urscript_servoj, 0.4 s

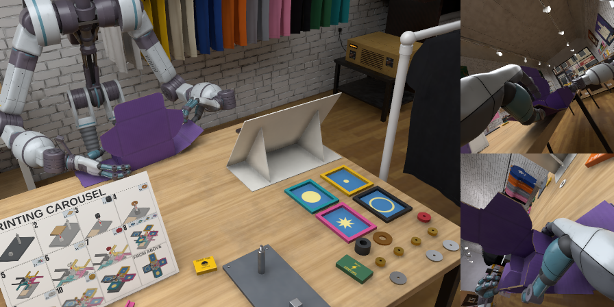R joints 20 32 -16 99 107 -39 22, 627 -107 43, -5 100 -1, 98 5 -20, 119, tips 21 -23 145, 30 140 146, 7 145 145. L joints 17 20 13 99 113 -78 -74, 567 219 74, 25 -81 -52, -22 48 -85, 31, tips 21 -32 153, 29 -83 155, 6 -83 154. Torso joints 520. Base. Camera 2092 -444 907, -74 42 -52, 52 85 -4
servoj([0.3496, 0.5579, -0.2800, 1.7302, 1.8618, -0.6866, 0.3850]) # right
rq_move(0) # right
set_thumb([0.021, -0.023, 0.145]) # right
set_index([0.030, 0.140, 0.146]) # right
set_middle([0.007, 0.145, 0.145]) # right
servoj([0.3007, 0.3509, 0.2183, 1.7305, 1.9699, -1.3666, -1.2990]) # left
rq_move(189) # left
set_thumb([0.021, -0.032, 0.153]) # left
set_index([0.029, -0.083, 0.155]) # left
set_middle([0.006, -0.083, 0.154]) # left
set_torso([0.520])
set_base([0.000, 0.000, 0.0000])

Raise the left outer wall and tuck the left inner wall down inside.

servoj([0.3414, 0.5039, -0.2490, 1.6837, 1.9413, -0.7339, 0.2999]) # right
set_thumb([0.021, -0.014, 0.149]) # right
set_index([0.030, 0.136, 0.148]) # right
set_middle([0.006, 0.138, 0.148]) # right
servoj([0.3462, 0.3419, 0.1756, 1.8306, 1.9211, -1.2928, -1.1755]) # left
rq_move(192) # left
set_thumb([0.022, -0.033, 0.153]) # left
set_middle([0.006, -0.083, 0.155]) # left
set_base([0.000, 0.000, -0.0001])
